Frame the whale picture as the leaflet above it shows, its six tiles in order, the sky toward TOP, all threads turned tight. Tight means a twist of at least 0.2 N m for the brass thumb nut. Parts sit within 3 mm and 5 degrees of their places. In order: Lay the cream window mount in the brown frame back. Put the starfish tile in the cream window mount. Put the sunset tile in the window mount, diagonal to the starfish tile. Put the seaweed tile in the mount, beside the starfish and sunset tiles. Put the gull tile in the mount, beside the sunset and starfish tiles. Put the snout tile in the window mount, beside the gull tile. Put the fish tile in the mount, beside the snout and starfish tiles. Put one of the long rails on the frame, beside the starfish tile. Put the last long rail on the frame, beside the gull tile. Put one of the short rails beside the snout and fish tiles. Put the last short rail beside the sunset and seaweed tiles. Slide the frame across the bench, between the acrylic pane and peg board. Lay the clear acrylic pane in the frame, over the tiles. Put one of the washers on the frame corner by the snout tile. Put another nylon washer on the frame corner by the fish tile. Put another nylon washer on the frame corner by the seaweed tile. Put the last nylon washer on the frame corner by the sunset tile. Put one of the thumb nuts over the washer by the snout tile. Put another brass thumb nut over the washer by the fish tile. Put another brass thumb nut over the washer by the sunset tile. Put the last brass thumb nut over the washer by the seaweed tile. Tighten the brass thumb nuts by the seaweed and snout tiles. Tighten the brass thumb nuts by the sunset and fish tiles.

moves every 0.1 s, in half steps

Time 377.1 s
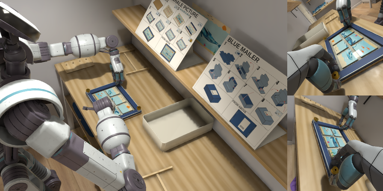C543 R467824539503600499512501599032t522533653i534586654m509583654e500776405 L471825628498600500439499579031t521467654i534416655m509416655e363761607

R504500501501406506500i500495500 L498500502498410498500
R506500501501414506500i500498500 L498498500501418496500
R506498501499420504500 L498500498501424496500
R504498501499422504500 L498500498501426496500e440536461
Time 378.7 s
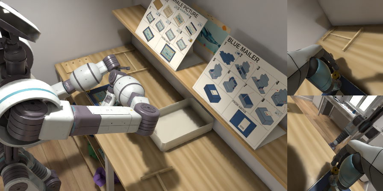C543 R467824540500600501446501416030t522533653i534583654m509583654e514740465 L472825627501600499505499400030t521467654i534417655m509417655e372802554

Rt499508500 Li500505500
Rt500503500i500496500m500495500 L500498500502498502500t500494500i500505500m500506500
Rt500503500i500496500m500495500 L500500500t500499500i500505500m500505500
Rt500498500i500496500 Lt500494498i500502499m500502498
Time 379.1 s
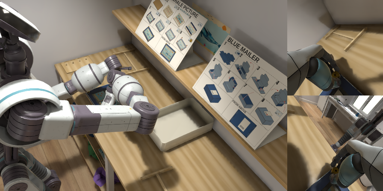C543 R467824540500600500452500412020t521537653i534577654m509577655e514739467 L472825627500600500512500401018t521462654i534423655m509424655e375803553

Rt500502500i499499500m500499500 Lt502482494i499507497m500506496
Rt501513496i499496498m500494497 Lt503472490i498511496m499510495
Rt503524492i498491496m499489494 Lt503471489i498513496m499512495
Rt503526491i498489496m499487494 L500498502t504470488i497514495m499513494
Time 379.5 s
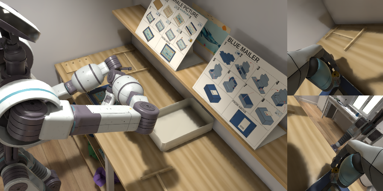C543 R467824540501600500452500412015t522540652i533574653m509576654e514739467 L472825626500600500512500401014t521459653i534423654m508426653e375803553

R500500500500520500500t502520494i499493498m499490496 L500498502500520500500t504469488i497515495
R498500500500564500500t501520494i499493498m500489496e517516450 L497498504500560500500m500512495e424488542
R500500498500600500500 L497498504500594500500t503470488
R501500496502612500500t501523492i498491497m500487495e527532391 L495498503500606498500t501472489i498514495m500510496
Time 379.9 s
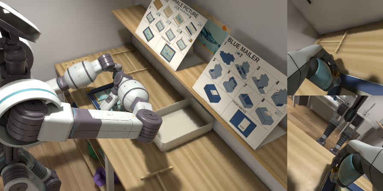C543 R467824540501600499415500447015t522541652i533574653m509576654e516742458 L472825627498600500464499407012t524458653i533423654m508427653e362800560

R501500496502614500500t501526490i498489496m499485493 L495498503498608498500t499474490m500509496
R500500498502616500500t502529489i498488496m499484493e520524376 L497498504498610498500t498476491i498513496m500508497
R502500498502612500500 L498498502498606498500t498478492
R502500498504604501500 L498498502497598495500t498478492i498512496m500507497
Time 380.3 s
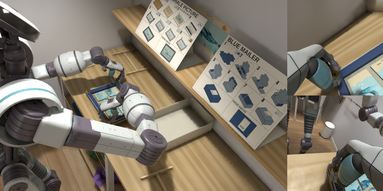C543 R467824539502600498401502516014t523542652i534574653m508576654e520747434 L471825627498600501413499450013t524458652i534423654m508426654e342786580

R500500498504598501500t501528489 L498498502496592497500t498480493
R500500498504590501500t500526490e486538406 L500498502496584497500t498481493i498512496
R500500498504582501500t500525490i498489496m500486494 L500498502496578497500t498482494i498511497
R500500498502580500500e472546430 L502498500498576498500e526440561
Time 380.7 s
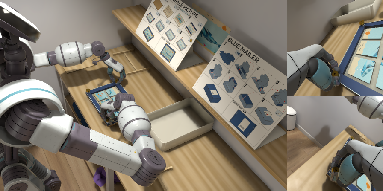C543 R467824539500600499433501574013t523542652i534574653m508576654e518754415 L471825627499600501401499510013t522458652i534423654m508425654e341773595

R500500500502578498500t499523491i498490496m500487494 L502498500498574500500t499481493i498511496e537430565
R500500500502578498500i498490497 L500498502498574502500
R500500500502580498500t499522492i498491497 L500498502498576502500
R498500500502588498500 L502498500498584500500
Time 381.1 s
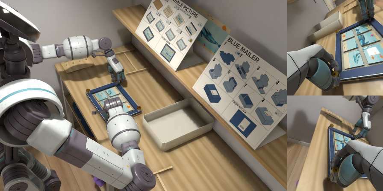C543 R467824539500600499484501599014t522541652i534574654m508576654e509766405 L471825628500600500421499561013t522458652i534424654m508425654e351763604

R498500500501596496500t499523492 L502498498500590500500t500479492i498511496m500509496
R498500500501606496500 L502498498500598502500t500478492i498512496
R498500502501612496500e389602544 L504498499500604502500t500477492m500510496
R498500502499614496500 L504498499502608502500i497512496
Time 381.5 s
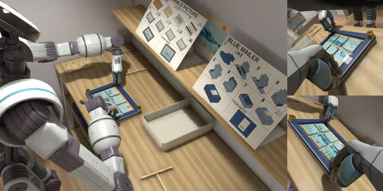C543 R467824539499600500565500576014t522541652i534574653m508576654e488787407 L471825628501600499489501599013t522458652i535424654m508425654e373760607

R498500502498610498500e386578584 L504498499502604502500
R498500500498572498500 L502498498501568504500
R498500500497528495500 L502498498501526504500
Rt499521492i499492497m500488495
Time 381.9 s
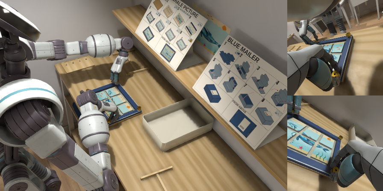C543 R467824540500600500591500542014t522541652i533574653m509576654e472798418 L472825628500600499529501596013t522458652i534423654m508425654e387756607

R498500498498500498500 L500498500t500479493i498512496m500509496
Rt500518494i499493498m500490496 Lt499483494i498510497m500507497
Rt500507498i499497499m500496498 Lt500494498i499504499m500503499
Rt500499500i499500500m499500500 Lt500501500i499500500m500501500
Ri499500500 Li500499500m500499500
Rt499499500i499501500m499500500 Lt500501500
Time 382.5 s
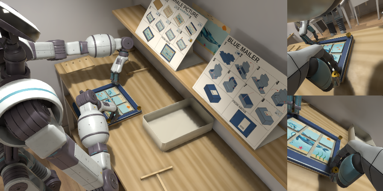C543 R467824539500600500591499542017t522539653i534575654m508578655e472798419 L472825628499600499529501596016t522460653i534422655m508424654e387755607

Rt499499500m500501500 Li500499500m500499500
Rt499498500i500502500m500503500 Lt500502500i500498500m500498500
Rt499494500i500506500m501506499 Lt500507500i500494500m500493500
R500500500t500494500i500508500m501507499 Lt500508500i500493499m501492499
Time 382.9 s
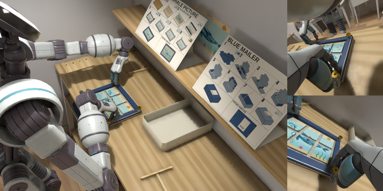C543 R466824539500600500591500542022t521537653i534578654m508580654e472798419 L472825628499600499529501596022t522462653i534419655m508421654e387755607

Ri500509500m501504500 Li500495500m501494500
R500500500500496500500i500507501 L500500500500496500500t500502500i500499500m501498500e493496505
R502500500500460500500t500499501i500501501m500499501 L498500498500462500500i500502501e461498512
R504498499500418500500 L496498497500420500500m500501500
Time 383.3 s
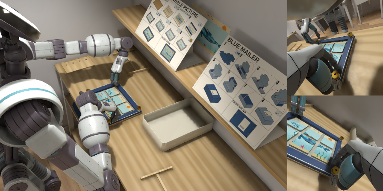C543 R467824540501600500585499552033t521532653i534586654m509584654e476796416 L472825628499600500519500598032t522468653i534415655m509415654e384755608

R505500495500396502500i500498500e608420425 L496496499500396500500
R501500496499392504500i500498500 L496498499500392498500
R503500496499394504500 L496498501498392498500
R502500498501396504500e601396479 L496500501498396498500
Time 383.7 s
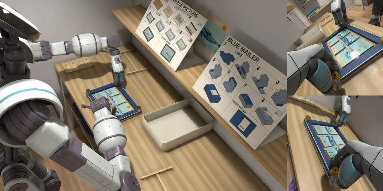C543 R467824539502600499526501597032t521532654i534584655m509584655e497779404 L471825627498600501446498584031t522467653i534416655m509416654e362760607

R502500498501402504500 L498500500499402496500
R506500499499412504500 L500498500501410496500
R504500501499416504500 L498500498501416496500t500501500e423518476
R504500501499418504500 L500498498501420496500e444554448
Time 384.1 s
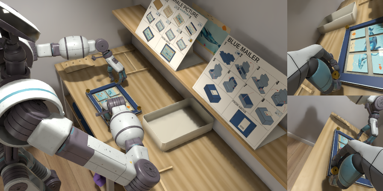C543 R467824539502600500460501592032t521532654i534584655m509584655e514759408 L471825627498600500405498532031t522467653i534416655m509416654e343761604

R504500503499420504500 L501500496501420496500e468594415
R504500503497420504500e521464565 L500498500500418498500e486600404
R502500502497416504500 L498502500500414500500
R502498502498412502500 L498500502502412500500e512574421
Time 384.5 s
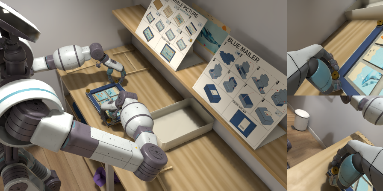C543 R468824539501600500415501553032t521532654i534584655m509584655e520750421 L471825627499600498404499473032t522468653i534416655m509416654e339779588

R501500504498404502500 L500500500504404501500
R499500504498396502500 L500502498504396501500
R499498504498392500500e487476622 L502500498504392503500
R499500504498390500500 L502500498502390502500
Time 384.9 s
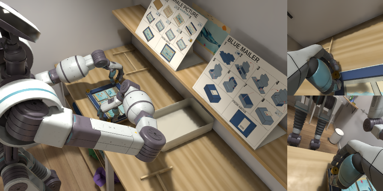C543 R468824539500600501401501483032t521532654i534584655m509583655e519747442 L471825627500600498446499416032t522468653i534416655m509416654e351796568

R499500504496390499500e479468620 L502502498502390502500
R498502502496398499500t500503500i500498500m500498500 L502502498503398505500i500503499m500501500
R500502502496436497500t499506500i500494500m500495500 L502500498503436505500t500496500i500506499m500505500
R500502502498474498500m500495500 L502498498504474503500t500493501i500506500
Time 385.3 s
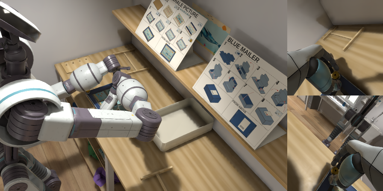C543 R468824540500600501433501426027t522535654i534582655m509582655e515742461 L472825626501600499510499400029t522468653i534419654m509417654e373803554

Rt500505500i500494500m500495500 Lt500491500m500505500
Ri500498500m500499500 Lt500497500i500504500m500505500
Rt501508498i499497499m500496498 Lt499500500i500504500m500505500
Rt502518494i499492497m499492496 Lt500494498i499504499m500502499
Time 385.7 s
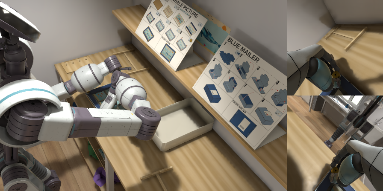C543 R468824540501600501435501424020t521538654i534577655m509579655e515742461 L471825626500600500512500401019t522462653i534423655m509423654e374803554

Rt503528489i498487495m499486494 Lt502480494i498508497m499506497
R500500500498508502500t503528489i498486495m499485494 L500500498500508500500t503470489i498512495m499509495
R498500500500544500500t503528489m499485494e508508463 L500500500500544500500t502475491i498510496m499508496e444490529
R498500498500584500500t502524491i498488496m500486494 L497498504500584500500t503474491i498513496m500509496
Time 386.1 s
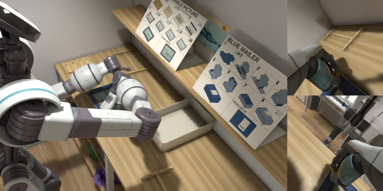C543 R468824540501600500426500433014t522542652i533575654m508578654e516743459 L472825626499600500499500400014t520459652i534425654m508425653e369802556

R500500498500604500500t503527489i498486495m500485493e522526396 L495498503500604500500t505472489i497514495m500510495
R501500496502608500500t503528489m500484493 L496498501500608498500t505470488i497515494m500511495
R500500498502608500500t504528489i498488495 L497498504498610498500t505472489i497515494
R500500498502608500500t504527490i498488496m499485494e513518380 L497498504498608498500m500510496
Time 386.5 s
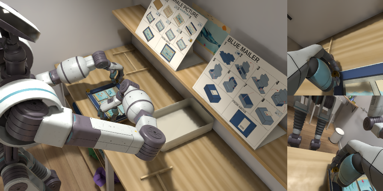C543 R468824539501600499400502503014t521542652i534574653m509578654e519748437 L471826627498600501430499429013t521458652i534424654m509425653e346792573

R502500498504600501500 L497498504496600497500t504473490i497515495
R502500498504592501500t503525491i498490497m499486495 L498498502496592497500
R500500498504586501500t503524491e485532412 L498498502496586497500t504475491i497515495
R502500498502582500500t503523492m499487495e469550420 L500498502498582498500t504476491i497515495
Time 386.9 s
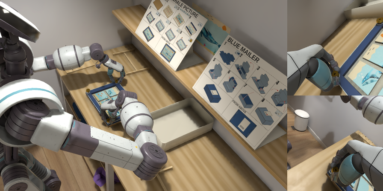C543 R467824539501600499425501566014t521542652i534574654m510578654e519752417 L471826627499600501401499490013t521458652i534424654m509425653e339776591

R502502498502582500500t503521493i498491497 L500498500498582500500t504478492i497514495m499509496e526442559
R502502498502582498500t504520493i498492497m499488495 L500498498498582500500t503479492e539430568
R500500500502582498500t505519494 L500498500498582500500t503479493i498513496e554444554
R500500500500586498500m499489496e431584466 L500498500498584502500t503484495i498511497m501506498
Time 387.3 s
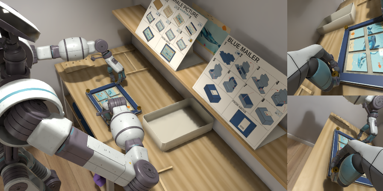C543 R467824539500600499475501597014t520542652i534573654m509578654e510764405 L471826628500600501412499548013t522458652i534424654m508425653e346763604

R500500500501592496500t505520493 L502498500498592502500t502485495i498510497m501505498
R500500500501600496500m499489496 L502500500500600502500t502481494i498512496m500506497
R500500502501606496500t506520493 L504500499500604502500t502479493i498513496m500508497
R500500502501608496500e392594550 L504500499500608502500t502478492i498514495m500508496
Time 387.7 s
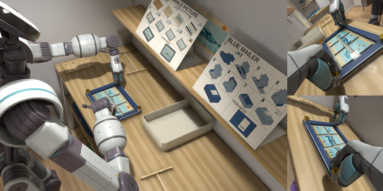C543 R467824539499600500545501589013t519542652i534573654m509577654e491785405 L471825628500600500464500593014t522459653i534424655m508426653e367760607

R500500502499608496500t507521493i498491497m499488495 L502498498502608502500m500507497
R500500502499600496500e397566578 L502498498502598502500t501478492
R498500502499562496500t508522492 L502498500502560502500i497513495m500506497
R498500500
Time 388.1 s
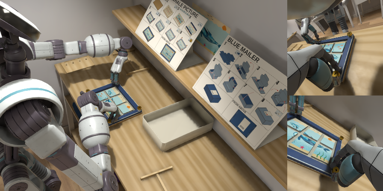C543 R467824539500600501590500544013t518542652i534572653m508577654e471798417 L472825627501600499528501596014t524458652i534423655m508426653e386755607

L498498500504504503500
R498500498498500500500t509521493i497492497 L498498500502502502500t499477492i498516495m500507497
Lt499474491i498519494m500509497
Lt498474490m500509496
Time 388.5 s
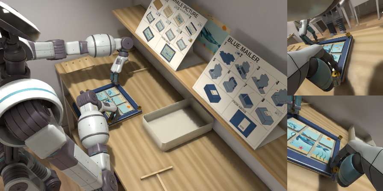C543 R467824539500600500590500543013t518543652i534573654m508578654e471798418 L472825628500600499529501596014t524458652i534422655m508426653e387755607

Rt507514496i498494498m500491497 Lt498482494i498513496m500506498
Rt502504499i500498499m500497499 Lt499495498i498504499m500502499
Rt500499500i501500500m500501500 Lt500501500i499499500m500499500
Ri500501500
Rt500499500 Lt500501500i500499500m500499500
Ri499501500m500501500 Li500499499m500499499
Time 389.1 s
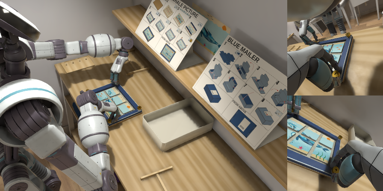C543 R467824539500600500591500542017t518541652i535575654m508580654e471798418 L472825628499600499529501596018t525461653i534420655m508425654e387755607

Rt501497500i500503500m500503500 Lt500503499i500497499m500496499
Rt502492500i500508500m500506500 Lt499507500i499494499m501492500
Rt503492501i499509500m500507500 Lt498507500i499496500m501491501
Ri499509501m501506500 Lt498505501i500498500
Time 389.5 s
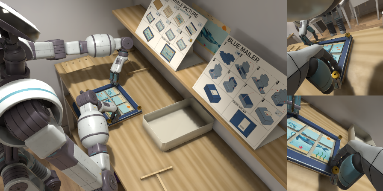C543 R467824539500600500591500542031t520534653i534583654m508586654e471798418 L471825628499600499529501596031t523467653i533415654m509416654e386755607

R500500500500492500500i499506501m501504500 L502500498500492500500t498502501m501498501e491496507
R504500501500458500500 L500502498500458500500i500501500e459492515
R506502501500424500500i499503500m500498500 L498502502500422500500m500501500
R504502499500406502500i500502500m500496500e599430434 L497498504500406500500m500501500
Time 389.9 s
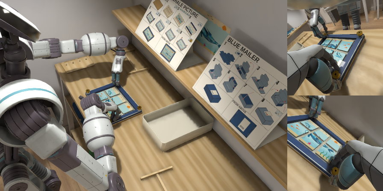C543 R468824539501600500575499566035t521532653i533586655m509588654e480793412 L471825628499600500501500600032t522468654i534416654m509415654e379755609

R500504498499404504500i500501500m500496500 L496502501498404500500e398530492
R500504498499404504500i501499500 L496502501498404498500
R503504496499414504500t501502500i501500500 L497502504501412496500t499497499i500501500m500502500
R501504496501446504500t501506500i501496500m500496500e555444485 L497500504501446496500t499494499i500504500m500505500
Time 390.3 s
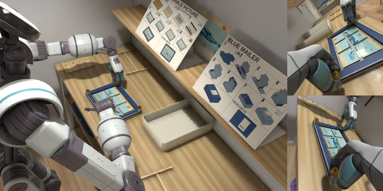C543 R468824539502600500512500599033t521533653i533588654m509584654e499777403 L471826628498600500434499575030t521467653i534417654m509417654e359759608

Rt501509500i500492500m500492500 Lt500494500i500508500m500508500
Rt500506500i500489500m500490500 Li500510500m500505500
R502504500t500504500i500489500m500495500 Lt500497500i500504500m500505500
Rt500500499i500501500m500499500 L500502500500500500500t500496500i500498500m500504500
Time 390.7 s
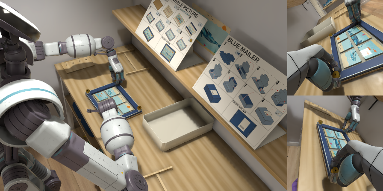C543 R468824539500600501509499600018t522539654i534576655m509578655e502774402 L471825627500600500432500573018t521462653i534423655m509424654e355760607

R500504500498500500500t501513496i499499499m499495498 Lt500494498i499504499m500503499
Rt502525491i499494497m499489495 Lt502482495i498511497m499507497
Rt503531488i498487495m499485493 Lt503471489i497518494m499512493
Ri499489496 Lt504469487i497518493m499513493
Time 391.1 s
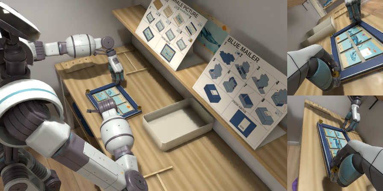C543 R468824539501600500509500600014t522542652i533576653m509576654e502774402 L471826627499600500432500573013t521459653i534424654m509427653e355760607

R500502502500508500500t503530489m499485494 L500500502500508500500t504468487i497519493m499513494
R498502502498542500500 L502500502500542500500i497518494m499512495
R497502504498576500500t502529488i498490497 L502502500502576500500
R499502506500594500500t504529488e406584537 L504502499502594500500t501470488
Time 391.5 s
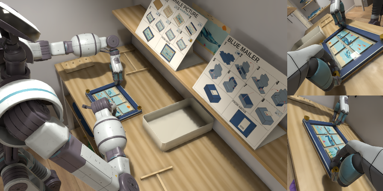C543 R468824539500600500543500590013t517543652i534575653m509577654e494782404 L471825628500600500463501593012t526459653i533422655m508430652e364759608

R501502504500598498500 L502502498502596502500t498471489i498518494m500508496
R501502504500598498500e401574568 L500502498502596502500t496473490i498518494m500504498
R501502504498590498500t511530488i498493497m499483493 L500504498502588502500t499477492i498517495m501497502
R502502502498556498500 L500502500502556502500t499480493i498516495m501495503
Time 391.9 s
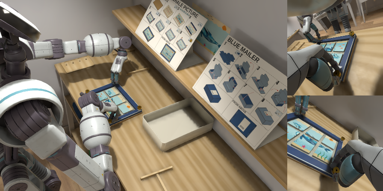C543 R467824540500600500589500546013t513543652i533573652m509579654e474797416 L472825627500600499525501597010t523457652i533420656m508435650e384755608

Rt515530488 Lt499483494m501494503
R500502498498506500500 Lt497485495i499516495m501493503
Rt517530488m499481492 Lt497488496i499516496
hold
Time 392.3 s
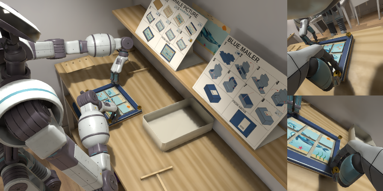C543 R468824539501600500590500543013t515543652i534576653m509577654e472798418 L472825627500600499529501596012t523458652i535420656m509431652e386754608

Rt512522493i498494498m499487495 Lt498492497i498510497m500496501
Rt501506499i499496499m500499500 Lt499497499i499502499m500502499
Rt497499500i500498500m500504501 Lt501499500i499498500
Rt497499500m501504501 Lt501499500i500498500
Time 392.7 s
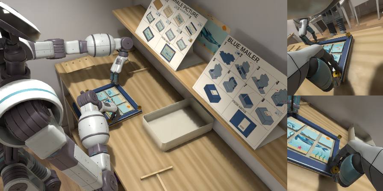C543 R468824539501600500591500543015t514542652i534577653m508577654e471798418 L471825627499600499529501596015t523460653i535419656m509428653e386754608

R499502504t499499499i500499499m501504500 Lt501500500i500498501m500503499
Rt500499499i500500499m501503500 Li500498500m500502498
Rt500497499i500503499m500505500 Lt500503499i500495500m500499498
Rt503491501i499507501m500508501 Lt499507500i499493499m500491500
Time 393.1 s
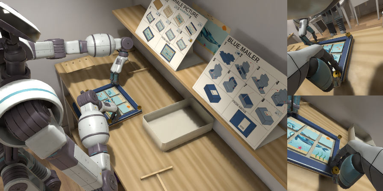C543 R468824539500600499591500542021t513539651i534578652m509581653e471798418 L471825627499600499529501596018t524461652i534417656m509427652e386754608

Rt506491501i499509501m500508501 Lt498510500m500488501
Rt507494502i500506502m500508502 Lt498506501i499496499m500487502
Ri500504501m500505501 Li499499499m500494502
Rt503500501i500503502 Li500501499m500499501
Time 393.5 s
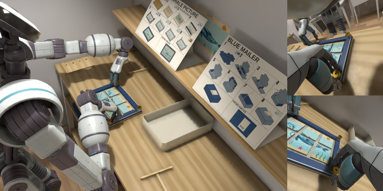C543 R467824539500600500591500542035t520531653i533585654m509588654e471798419 L471825627499600500529501596035t522469653i533412654m509415654e386754608

R502502500500494500500i500503501 L500502500500492500500i500503500
R504502499500466500500t501501500e538476468 L496500499500458500500t500499500i501503500
R505502497500438502500i501503501m500498500 L492500501500424500500i500503500
R503502496500426502500i501503501m500496500e581446441 L491500503500406500500e402518503
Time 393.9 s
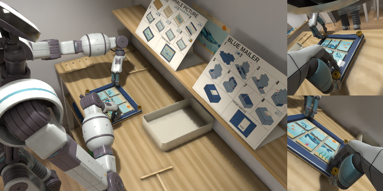C543 R468824539501600500574500567036t521532653i533587655m509588655e478794413 L471825627499600500493500600032t522468653i534416654m509416654e378756608

R501504496500424502500m500495500 L496502501498404500500e394516502
R500504498500422502500 L498500502498404498500
R500506498499430504500t500502500i500495500 L498500502499412496500t500498500m500502500
R500506498499458504500t500505500i500491499m500496500 L498500502499446496500t500495500i500504500m500505500
